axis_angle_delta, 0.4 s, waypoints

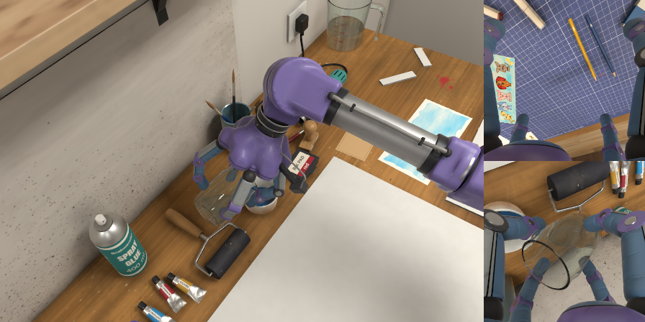R 756 -404 858, 38 31 -87, 88 17 45, 79, tips 0 -49 177, 50 0 178, 0 49 178, -48 0 177. L 736 258 892, 0 0 -100, 0 -100 0, 195, tips 0 110 179, 110 0 179, 0 -110 179, -110 0 179. Camera 528 -40 1508, 28 -54 -79, -93 -37 -8

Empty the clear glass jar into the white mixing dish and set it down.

right position: 0.0 0.0 0.2; rotation: 0.86 -0.32 -0.40 2.3; gripper: 6.4; thumb: 0.0 1.8 -0.7; index: -3.0 0.3 -1.1; middle: 0.4 -2.9 -1.1; ring: 2.6 -0.3 -0.9
